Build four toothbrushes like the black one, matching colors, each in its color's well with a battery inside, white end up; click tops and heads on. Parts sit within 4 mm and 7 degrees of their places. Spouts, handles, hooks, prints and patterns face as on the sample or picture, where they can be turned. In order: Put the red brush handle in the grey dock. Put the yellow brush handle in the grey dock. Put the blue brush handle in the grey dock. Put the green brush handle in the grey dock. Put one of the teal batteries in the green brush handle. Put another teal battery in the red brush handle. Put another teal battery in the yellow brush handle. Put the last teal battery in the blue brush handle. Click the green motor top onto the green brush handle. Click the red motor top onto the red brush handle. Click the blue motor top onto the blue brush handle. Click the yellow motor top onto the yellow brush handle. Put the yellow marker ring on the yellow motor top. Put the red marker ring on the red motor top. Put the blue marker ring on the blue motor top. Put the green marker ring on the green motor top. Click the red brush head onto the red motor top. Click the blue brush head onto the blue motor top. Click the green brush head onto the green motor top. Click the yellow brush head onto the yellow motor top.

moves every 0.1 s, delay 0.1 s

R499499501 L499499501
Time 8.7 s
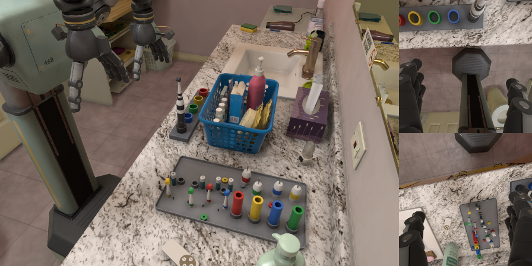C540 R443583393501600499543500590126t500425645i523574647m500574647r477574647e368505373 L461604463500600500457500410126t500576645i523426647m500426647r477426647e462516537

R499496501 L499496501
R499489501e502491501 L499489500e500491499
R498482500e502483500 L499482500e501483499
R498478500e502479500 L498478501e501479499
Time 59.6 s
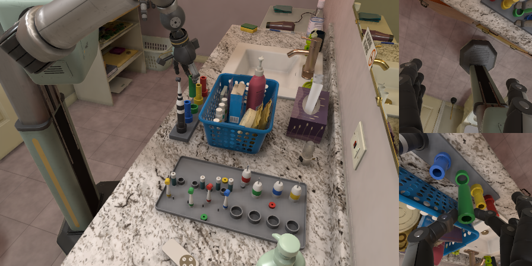C540 R495625478523596518449496586019t500482644i523577645m500518646r477579645e476525397 L451579527500600500506500400126t500576645i523426647m500426647r477426647e414509593

R499512499
hold
hold
hold
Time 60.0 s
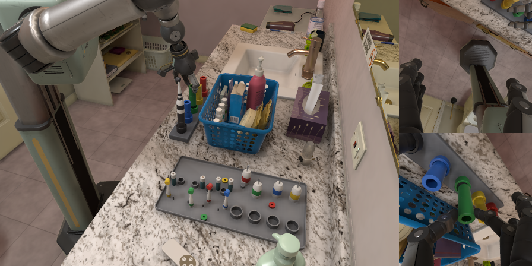C540 R495632478524595518448497585019t500482644i523577645m500518646r477579645e478529398 L451579528500600500506500400126t500576645i523426647m500426647r477426647e413509594

hold
R499499499
R499499498
hold
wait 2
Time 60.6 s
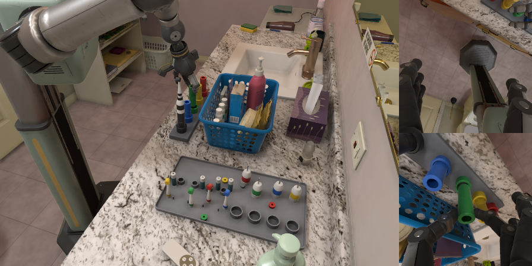C540 R495632478524595518448497585019t500482644i523577645m500518646r477579645e478529398 L451579528500600500506500400126t500576645i523426647m500426647r477426647e414509593

R501501498501500500500
R502503498
R501504498
R499505498
R498508499
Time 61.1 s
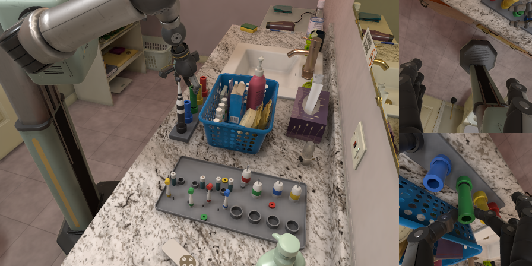C540 R496633477524595519448496585019t500482644i523577645m500518646r477579645e478531397 L451579528500600500506500400126t500576645i523426647m500426647r477426647e414509593

R498510499
R499511499500500500500
R499511499
R499507499
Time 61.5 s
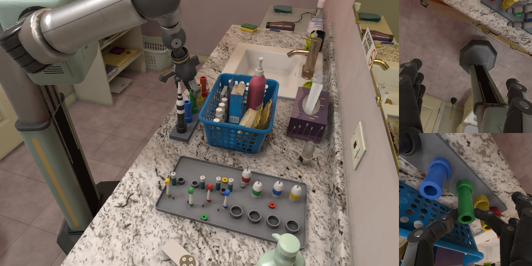C540 R495637477523595519448496585019t500482644i523577645m500518646r477579645e480534398 L451579528500600500506500400126t500576645i523426647m500426647r477426647e414509593

hold
hold
R499500499t500511496m500483493r500499500
R500501499t500504499m500494498
Rt500499500m500501500r500501500
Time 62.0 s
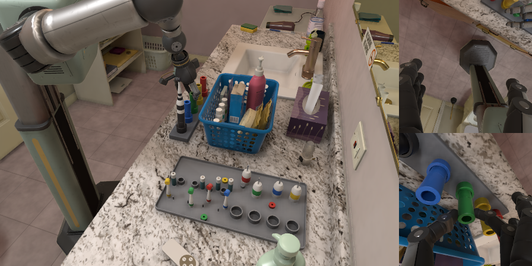C540 R495639477524595519448496585019t500482644i523577645m500518646r477578645e480535398 L451579528500600500506500400126t500576645i523426647m500426647r477426647e414509593

R499500499r500501500
Rt500499500
Rt500499500m500500499
Rt500497500m500502500
Rt500491500i500508496m500506500r500508496
R499499499i500516491m500507501r500513492
